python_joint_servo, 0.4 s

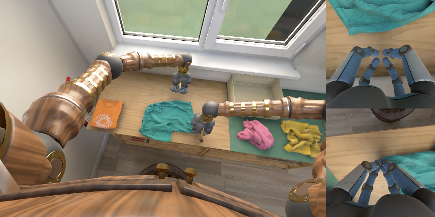R joints 47 73 -131 118 51 -66 47, 448 -163 878, 0 0 -100, 77 64 0, 1, tips 0 -8 181, 10 -1 183, 0 12 181, -11 -1 181. L joints 13 66 -101 65 72 -71 9, 730 -13 896, 0 0 -100, -66 76 0, 21, tips 0 22 176, 20 0 176, -1 -18 175, -19 2 176. Torso joints 540. Base. Camera 103 8 1765, 46 7 -88, 15 -99 0
right.servo_j([0.816, 1.266, -2.295, 2.067, 0.895, -1.148, 0.827])
right.gripper.move(0.001)
right.move_thumb(0.000, -0.008, 0.181)
right.move_index(0.010, -0.001, 0.183)
right.move_middle(0.000, 0.012, 0.181)
right.move_ring(-0.011, -0.001, 0.181)
left.servo_j([0.225, 1.153, -1.758, 1.135, 1.248, -1.238, 0.149])
left.gripper.move(0.021)
left.move_thumb(0.000, 0.022, 0.176)
left.move_index(0.020, 0.000, 0.176)
left.move_middle(-0.001, -0.018, 0.175)
left.move_ring(-0.019, 0.002, 0.176)
torso.move(0.540)
base.move(0.000, 0.000, 0.000)

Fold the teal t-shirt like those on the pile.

right.gripper.move(0.000)
right.move_thumb(0.000, 0.022, 0.159)
right.move_index(-0.037, 0.000, 0.148)
right.move_middle(0.000, -0.029, 0.149)
right.move_ring(0.031, 0.000, 0.149)
left.servo_j([0.208, 1.142, -1.751, 1.191, 1.218, -1.261, 0.281])
left.gripper.move(0.038)
left.move_thumb(0.000, 0.029, 0.179)
left.move_index(0.029, 0.000, 0.179)
left.move_middle(0.000, -0.030, 0.179)
left.move_ring(-0.029, 0.001, 0.179)
